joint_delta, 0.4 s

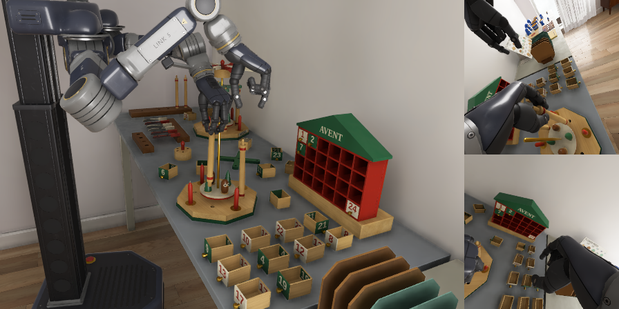R joints 75 82 -49 87 75 -92 3, 483 -451 372, 0 0 -100, 100 0 0, 22, tips 15 21 124, 15 73 126, 7 43 74, -10 40 66, -21 39 59. L joints -26 92 -85 59 71 -62 34, 409 -314 267, -3 -2 -100, -56 83 0, 9, tips 15 -35 124, 24 -57 126, 7 -61 125, -10 -43 56, -22 -42 50. Torso joints 579. Base. Camera 293 -1262 568, 17 91 -37, 98 -17 4

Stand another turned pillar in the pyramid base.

R500500500500500500500501t500500500i501500499m500500500r500500500l500500500 L480447454469464578466491t501486495i499506498m499509496r500501500l501501501
